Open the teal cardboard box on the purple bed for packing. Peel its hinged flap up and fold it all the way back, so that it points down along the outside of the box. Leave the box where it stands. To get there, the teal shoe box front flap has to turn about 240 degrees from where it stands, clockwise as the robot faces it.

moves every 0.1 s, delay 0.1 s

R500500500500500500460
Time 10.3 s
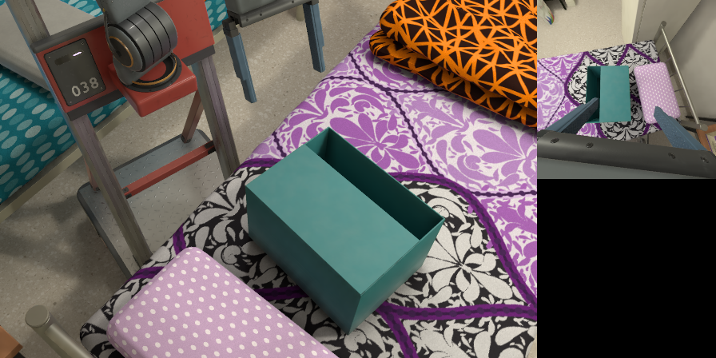C555 R504668420519593467414500448128e409601510

R501503498500500501460
R502508495499500501460
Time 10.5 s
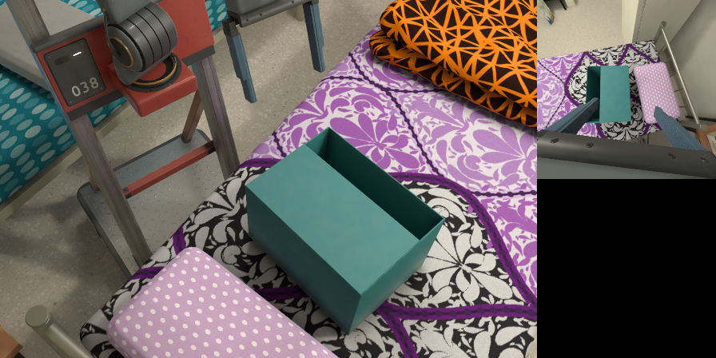C555 R504669420519593467414499448128e409601509

R504517488497500502500
R505526481496500503500
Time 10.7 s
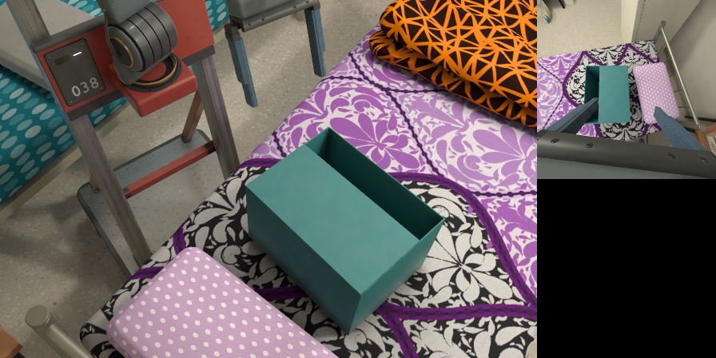C555 R505672418518592466415497448107e411600508

R507535475494499504460
R507540472492498504460
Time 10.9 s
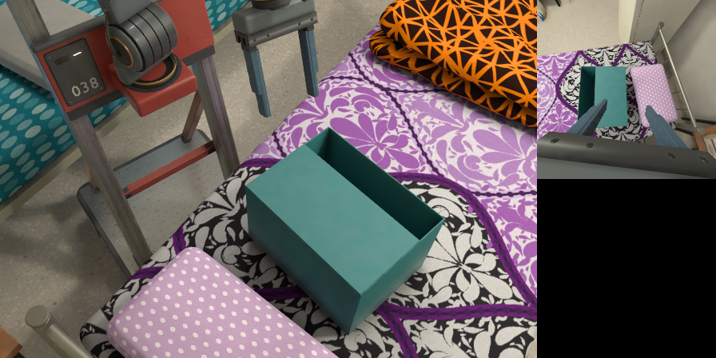C555 R507680412515591462415492448067e415599505

R507541471492497503460
R507543470492497502460
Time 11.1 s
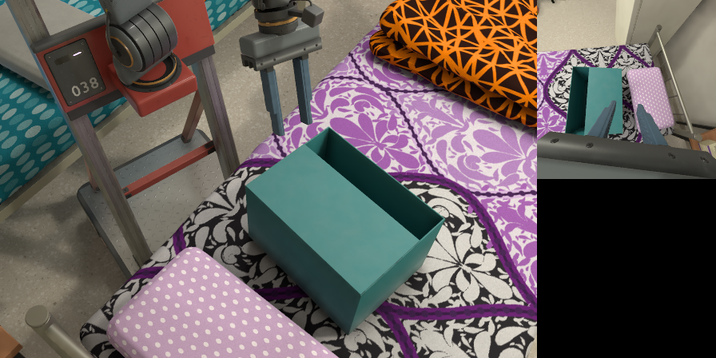C555 R508689406513590457416487447028e419599501

R506543470491496501473
R506543470491495500500
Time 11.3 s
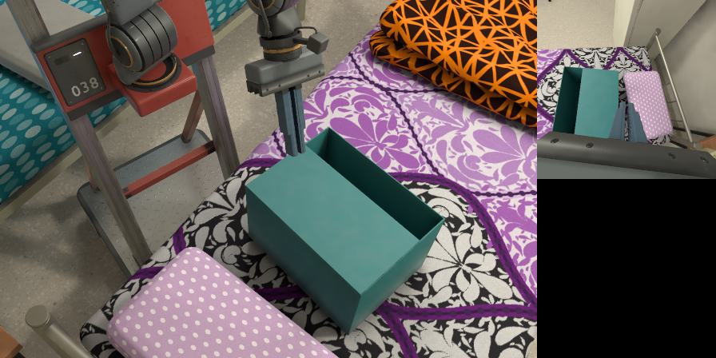C555 R509698400513587453418483445000e425598497

R506543471492494500500
R506543471493493500500
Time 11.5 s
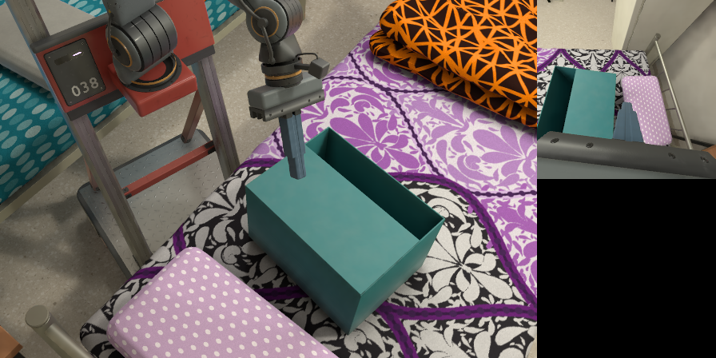C555 R511708393515584448420479443000e430599492

R505542471495492499500
R504543472496491498500
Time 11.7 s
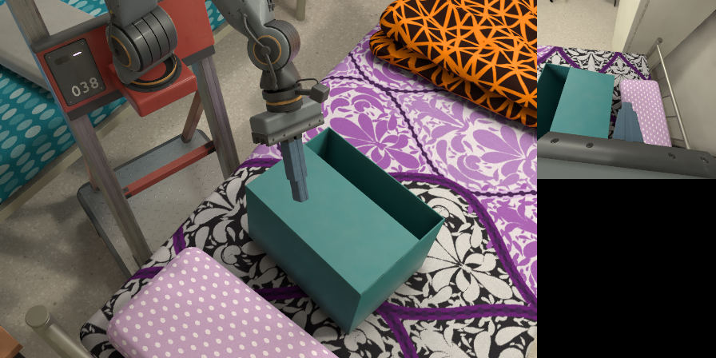C555 R512717387519582446424478439000e436599486

R504544472497490497500
R505545473499489497500
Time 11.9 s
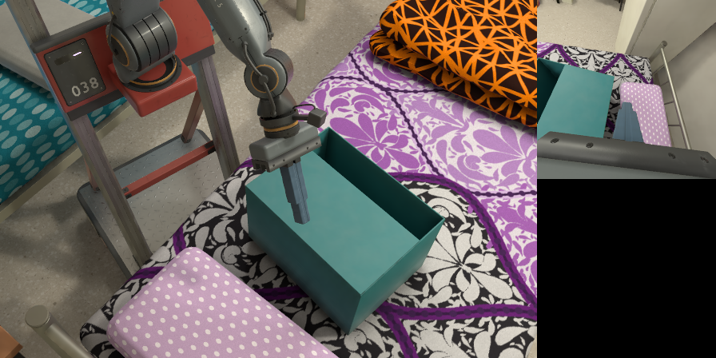C555 R513726381524581446428478434000e441601479

R505545474501488497500
R505544476502488496500
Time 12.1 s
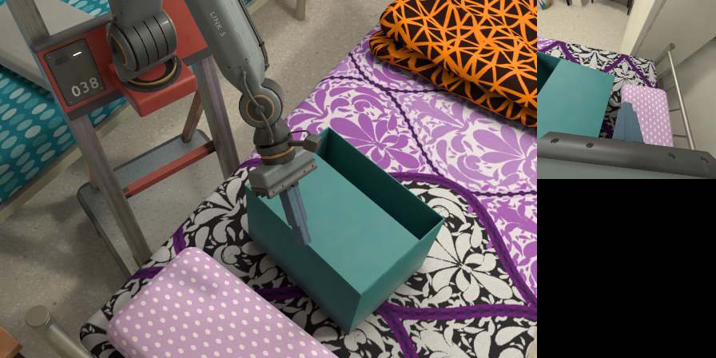C555 R514737376530581449434480428000e447604470

R506544476504487496500
R507544477505486496500
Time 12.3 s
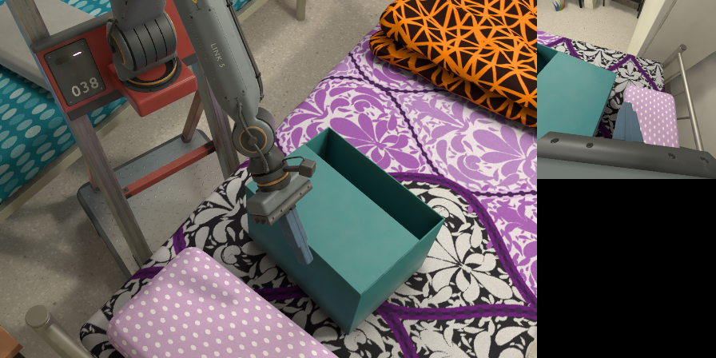C555 R515747370537581454440483422000e451608459

R509544481507485496500
R510543485508484496500
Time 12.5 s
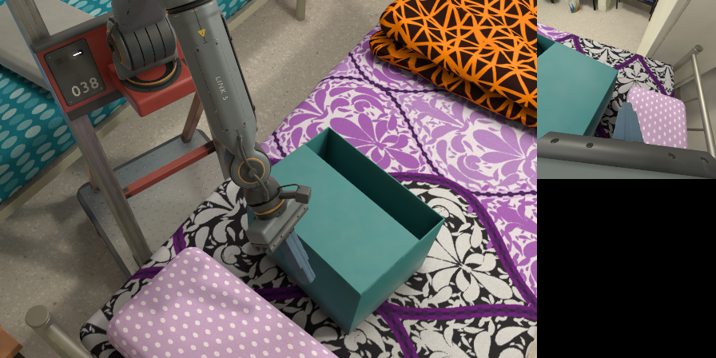C555 R517756366544582463449489415000e454614448

R511542489509484496500
R511540492509485497500
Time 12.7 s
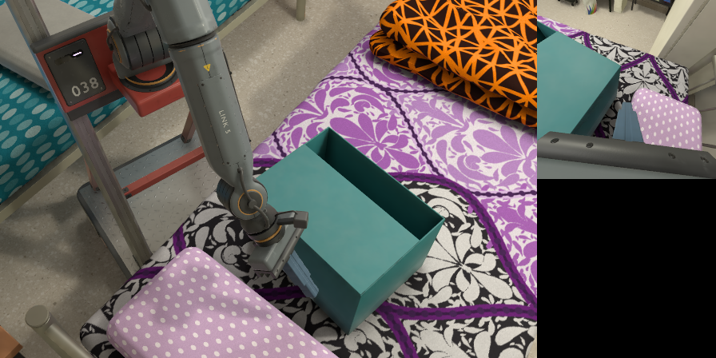C555 R520766364550583475460497409000e456622437

R511538494509486498500
R509533497508487498500
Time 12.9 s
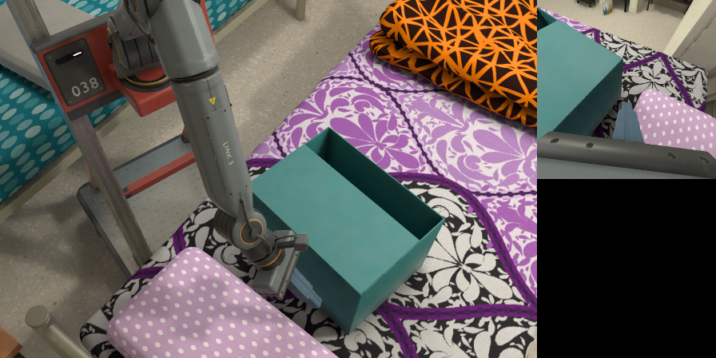C555 R522774362554583486470504405000e458629428

R506525498506490499500
R504516499504493499500
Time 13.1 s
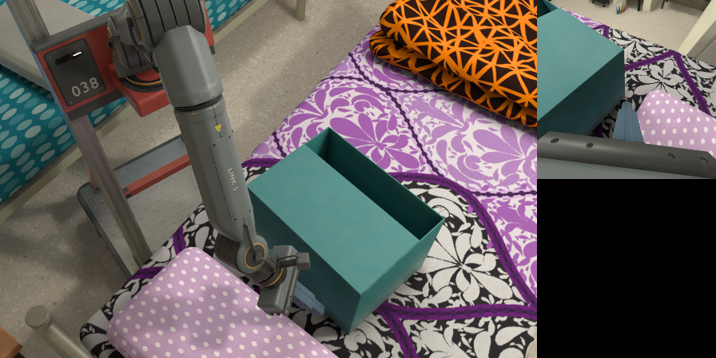C555 R524780362555583495478509403000e459636423

R503508500502496500500
hold
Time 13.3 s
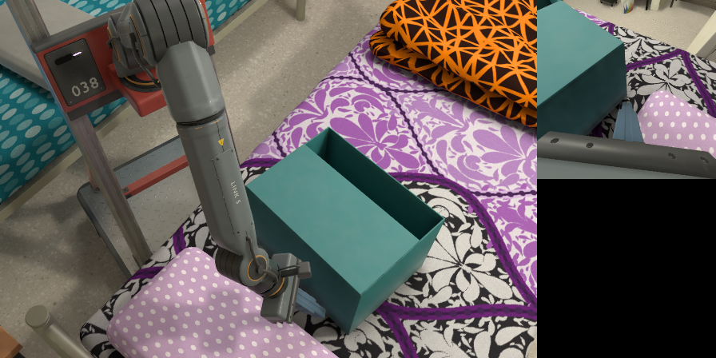C555 R524782362555583498481511402000e460638421

R500500501500500500500
hold
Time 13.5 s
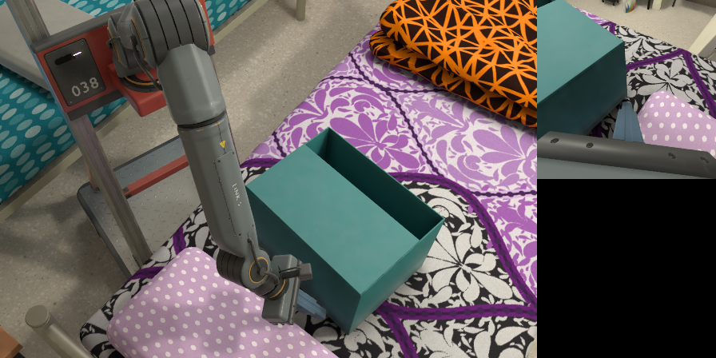C555 R524782362555583499481511402000e460638421

hold
R501504500
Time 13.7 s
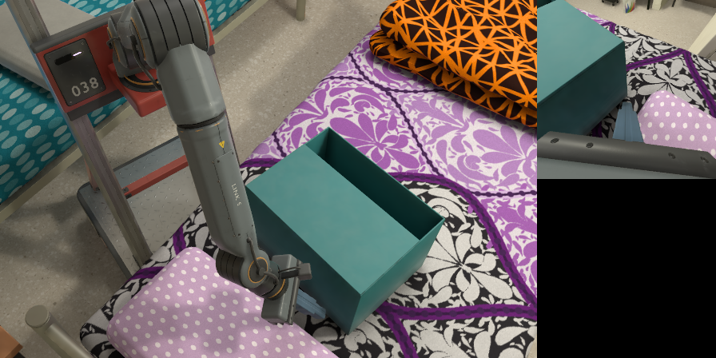C555 R524782362555583499481511402000e460638421

R502511500
R503519500
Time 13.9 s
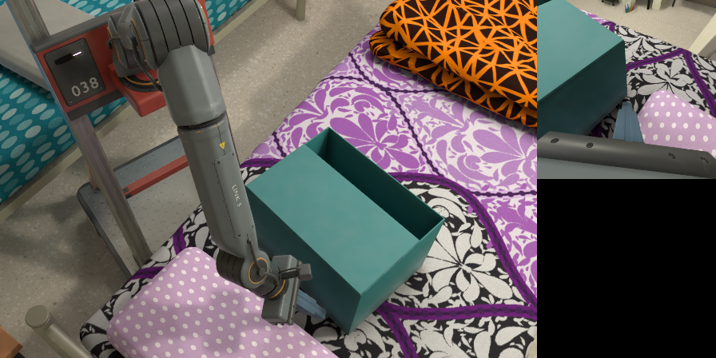C555 R525785362555583499481511402000e460640420

R504525500
R505528500
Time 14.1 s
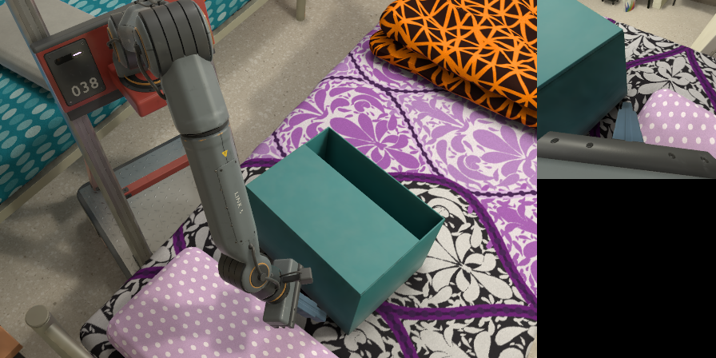C555 R525790362555583499481511402000e462643417

R505526499
R503523499
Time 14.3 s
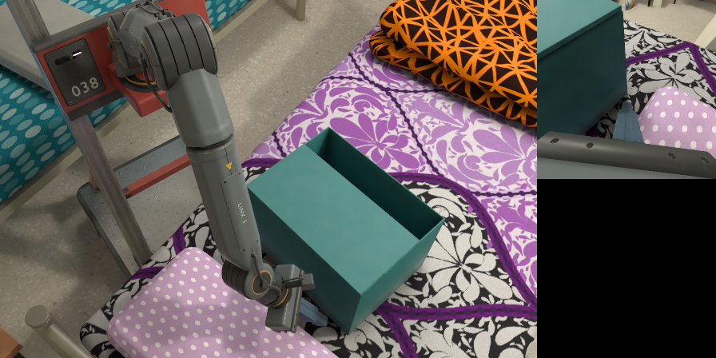C555 R527796362555583499481511402000e464648415

R501521498
R498516495
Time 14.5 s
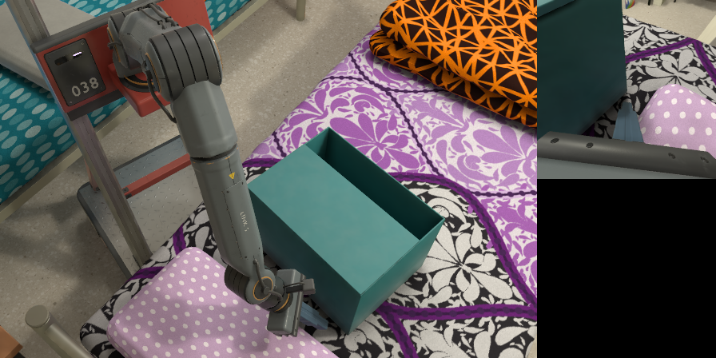C555 R527801362555583499481511402000e465651413

R495508492
R492503490
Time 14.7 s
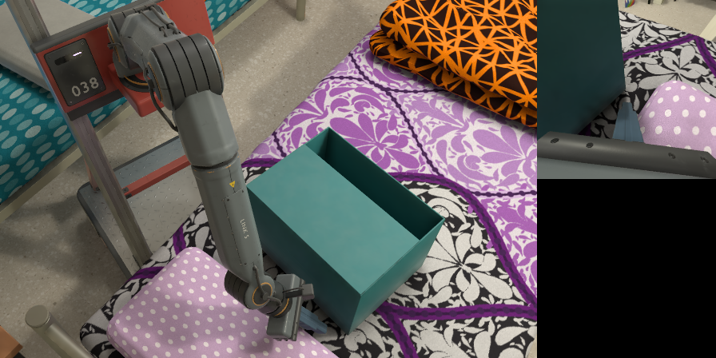C555 R526803360555583499481511402000e464653411

R491501489
R492500490
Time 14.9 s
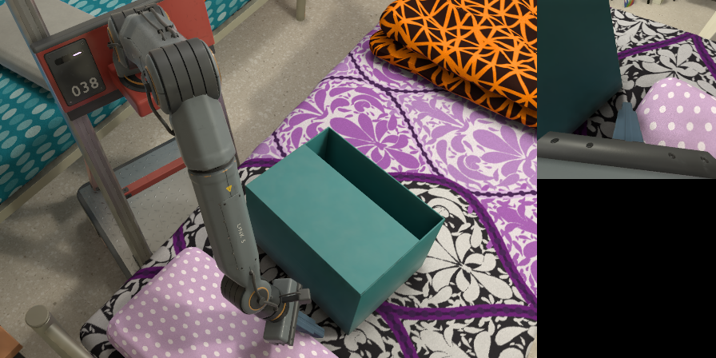C555 R524803358555583499481511402000e463654410

R493500492
R495500495
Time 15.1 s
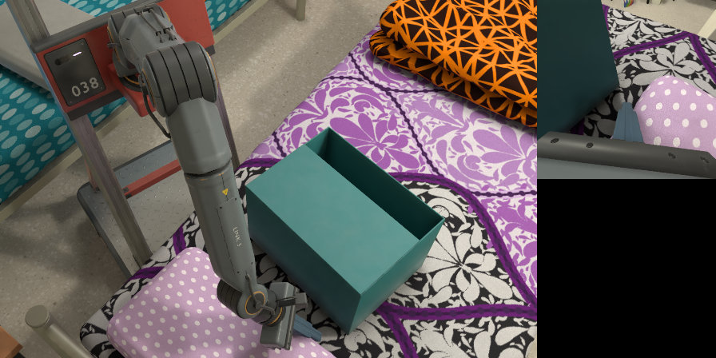C555 R523803356556583499481511402000e462655410

hold
hold
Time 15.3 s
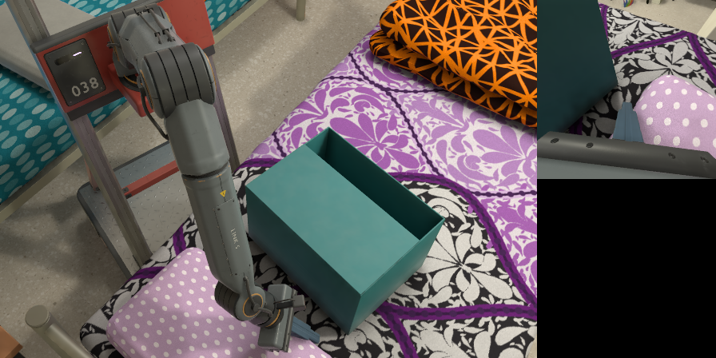C555 R522803356555583499481511402000e461655409

R499500499
R496500495
R493499491
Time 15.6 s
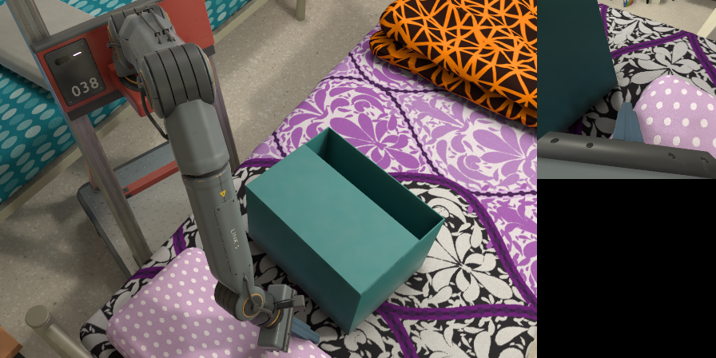C555 R522803355555583499481511402000e461655409

R492498491
R493497492
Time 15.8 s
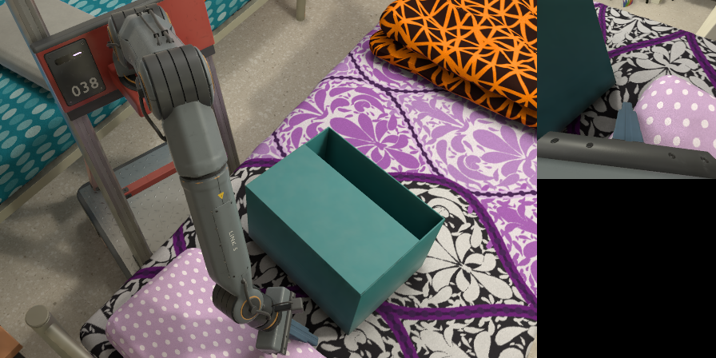C555 R520803353555583499481511402000e460656408

R496492495499501500500
R499486499499502500500
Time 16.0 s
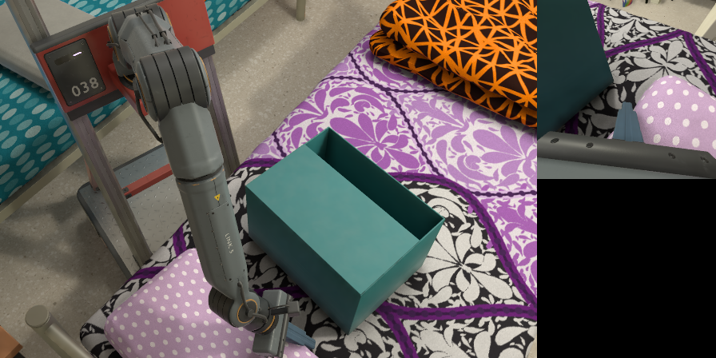C555 R519802352556583498481511402000e459655409

R502479502498504501500
R503475503497506502500
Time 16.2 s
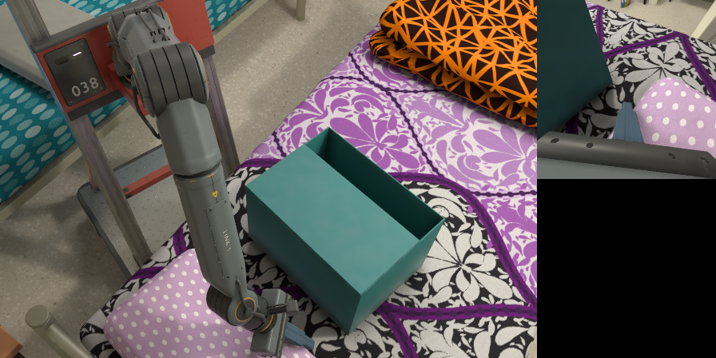C555 R519799352555583496479510403000e459651411

R503469504496507502500
R502464504495509502500
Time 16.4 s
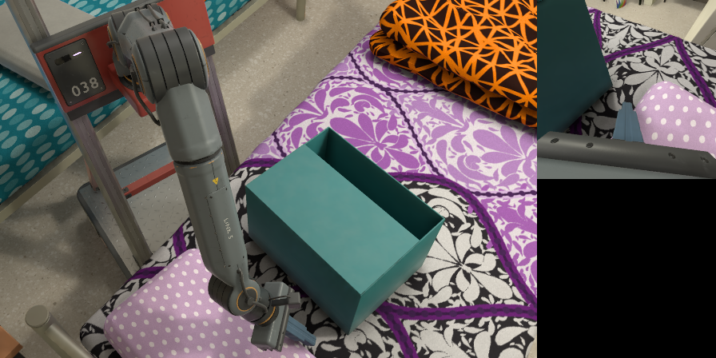C555 R520793352554584491474507404000e459644415

R501457505494512503500
R500452507493514504500
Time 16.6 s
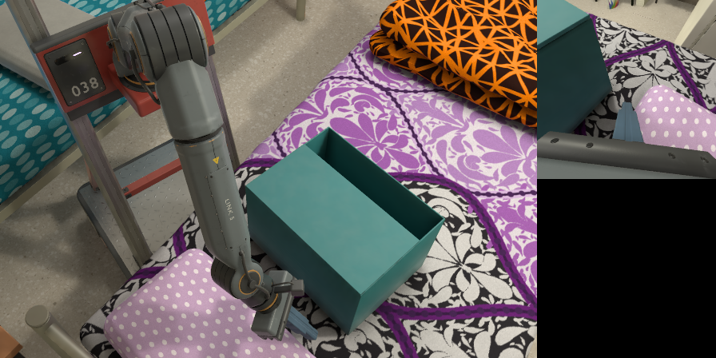C555 R520784353552584484467503406000e459636423

R499449510492514504500
R499449512492515504500
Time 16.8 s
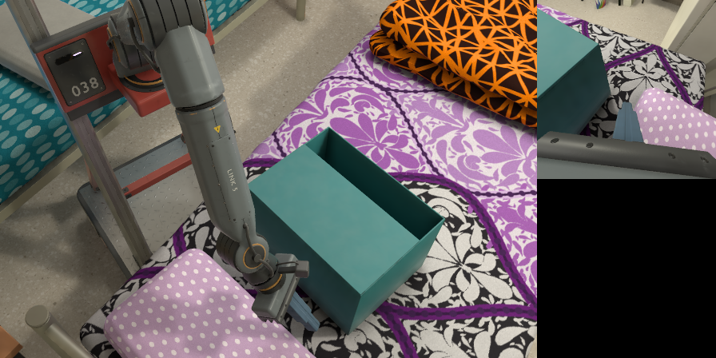C555 R520773355547584474457496410000e459626433

R500451516492515504500
R501454520492515504500
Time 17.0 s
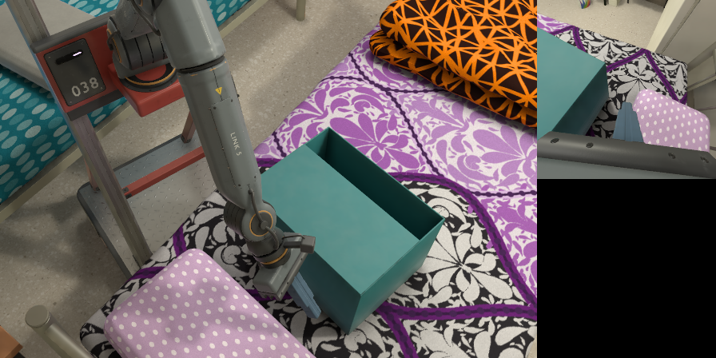C555 R520762358541584464447489416000e458618443

R503457525492516504500
R507462530493516504500
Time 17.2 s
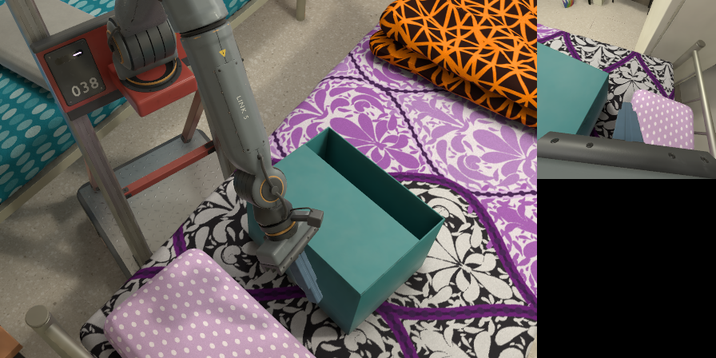C555 R520752362534582454438483424000e457612454

R511471537495514504500
R514480542496513504500
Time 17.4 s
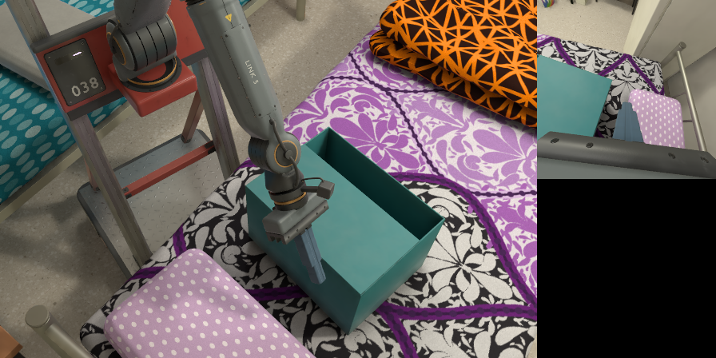C555 R522744369526580446430477432000e457608463

R518487545497512504500
R520493546498512504500
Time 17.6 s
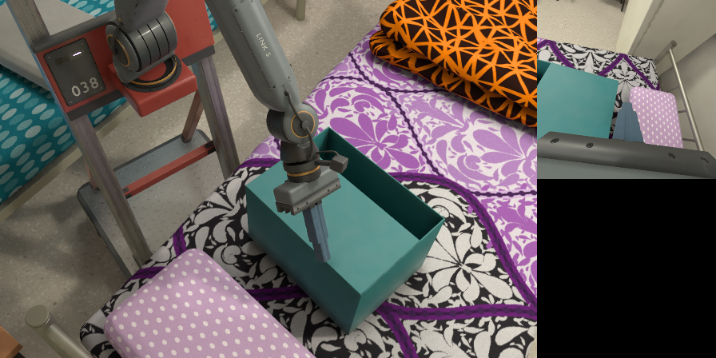C555 R525740379518579442425473440000e458607470

R521498547499511504500
R521501547500510504500
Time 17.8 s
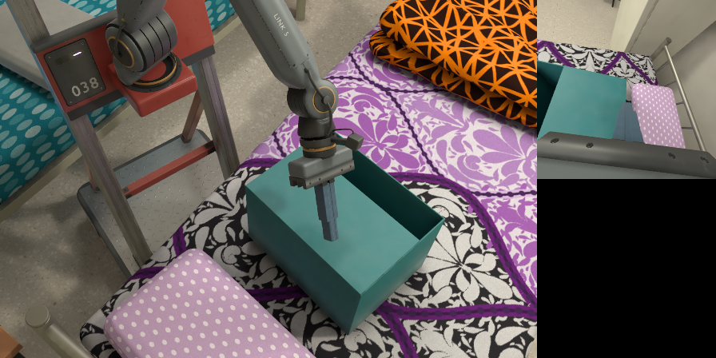C555 R529739389510579439420470448000e462607474

R521503547500509504500
R521505547500509504500
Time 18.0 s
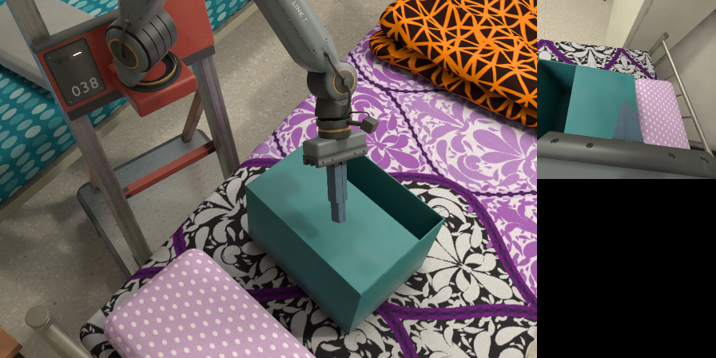C555 R534739399504579438418467454000e466608477

R521506547500509504500
R520506547500509503500
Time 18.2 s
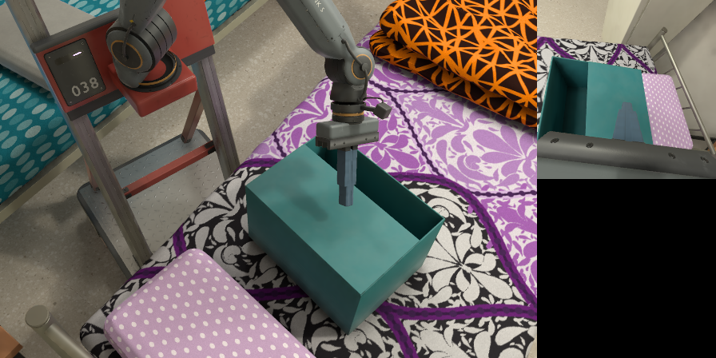C555 R539740410497578438416465460000e472610481

R520506546499509503500
R520507546499509503500
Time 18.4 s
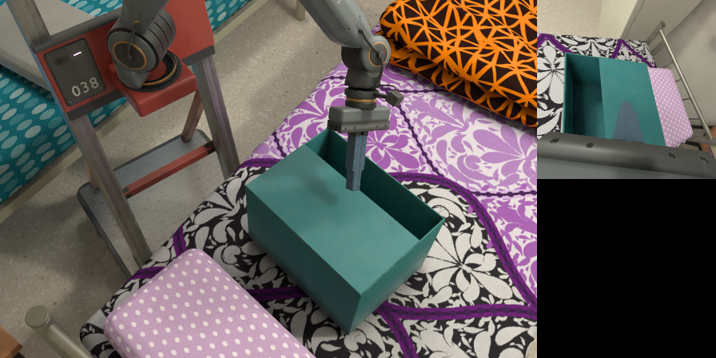C555 R543741420491578438414463466000e478613484

R519507543499508503500
R516506538499507502500
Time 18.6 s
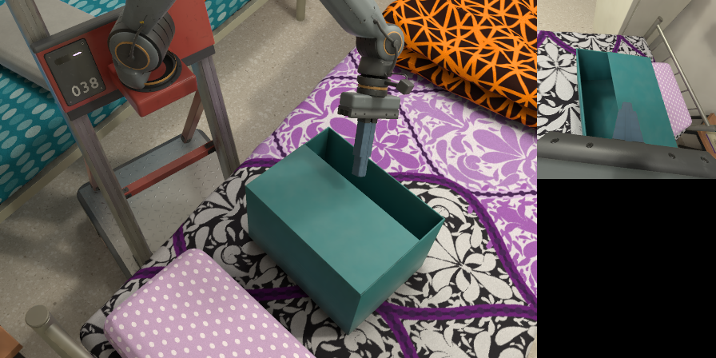C555 R548743430485577438413460472000e484616488

R512504527500505502500
R507503516
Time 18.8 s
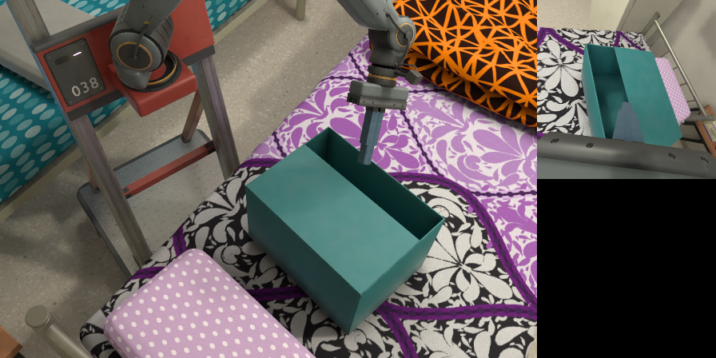C555 R551744438481576438412458477000e488619490

R503501507500501500500
hold
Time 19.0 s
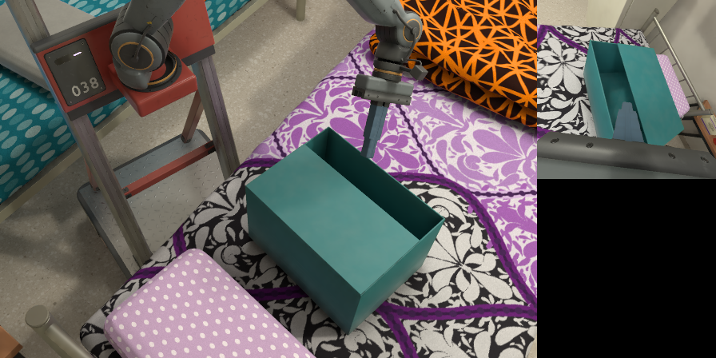C555 R552744441479576438412458478000e489619491

hold
hold
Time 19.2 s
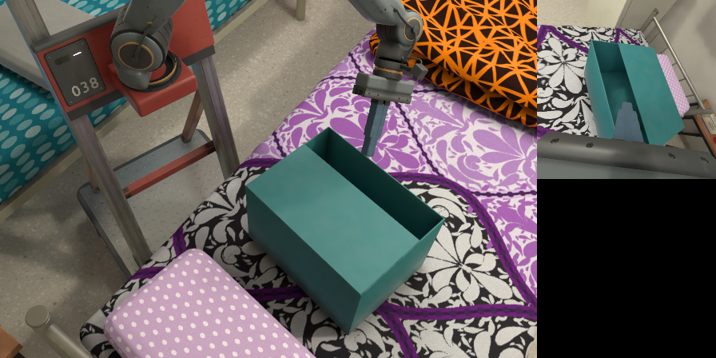C555 R552744441479576438412458478000e489620491

R499505495
R498510489501501500500
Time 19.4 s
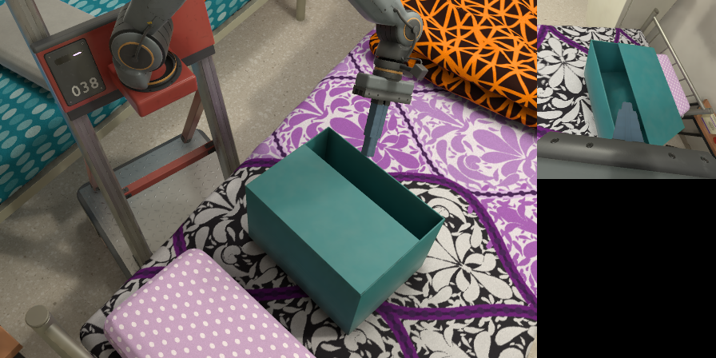C555 R552745440479576438412458478000e489620491

R496518482501501501500
R494524477501501501500
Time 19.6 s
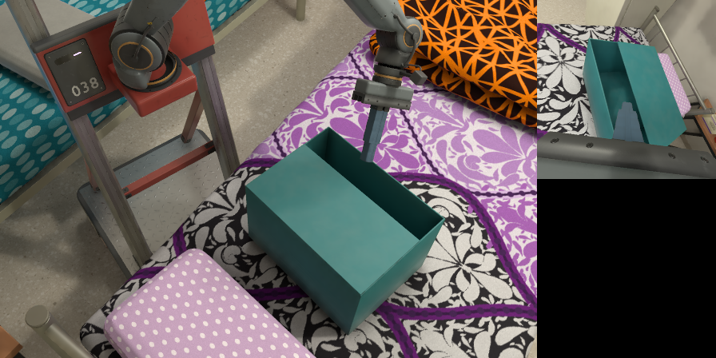C555 R551749436478576439412458478000e491621489

R492529476502500500500
R491530477502500500500
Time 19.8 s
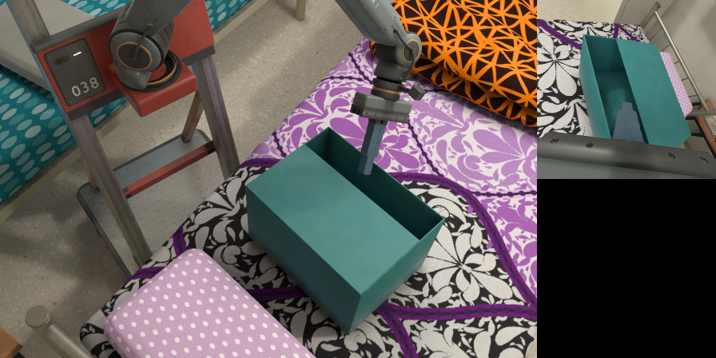C555 R549755431478577440412458478000e494624485

R491528479501501501500
R493524482501502501500
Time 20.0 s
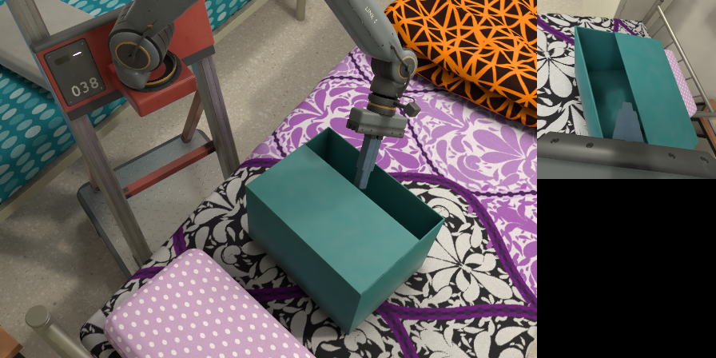C555 R548761426477577441412457479000e496627482

R494518486501502501500
R496513490501501501500
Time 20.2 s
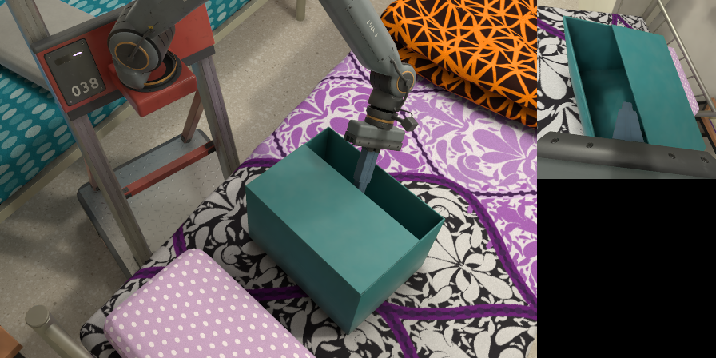C555 R546765423475578442412456480000e498629480

R497506494
R498498497500500499500
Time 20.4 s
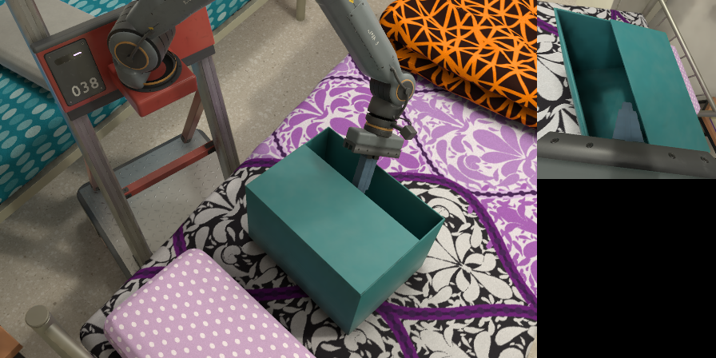C555 R545767422474578443413456480000e499630478

R499490499
R500484499499499498500
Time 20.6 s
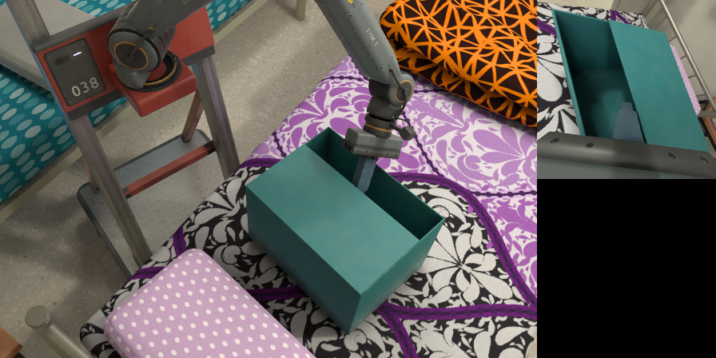C555 R545765421475578443412457480000e498629479

R500479499498498497500
R500476499497496497500
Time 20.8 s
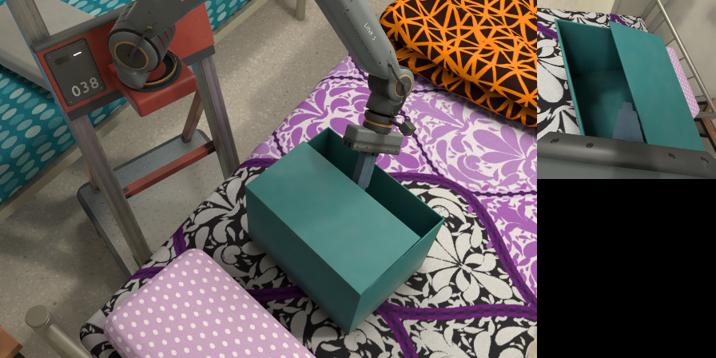C555 R545761421478578441411459479000e495626479

R498472498496494498500
R497468497494492497500
